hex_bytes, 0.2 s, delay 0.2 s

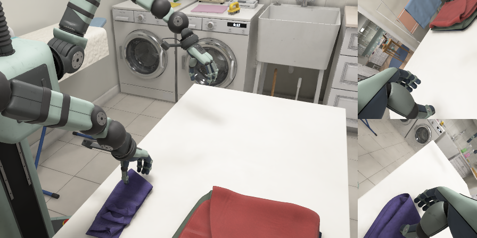R -132 602 712, -5 100 -8, 51 10 85, 51, tips 12 8 104, 18 71 105, 3 72 105, -11 72 102. L 72 445 1017, 0 100 1, -85 0 53, 49, tips 12 -8 105, 18 -70 106, 3 -70 105, -11 -71 102. Base. Camera 640, 0 51 86, 100 1 0

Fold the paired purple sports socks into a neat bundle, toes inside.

80282E82481C7F881D5E3800800800800800800800800800800800800800800800800800800623800800800800800800800800800800800800800800800
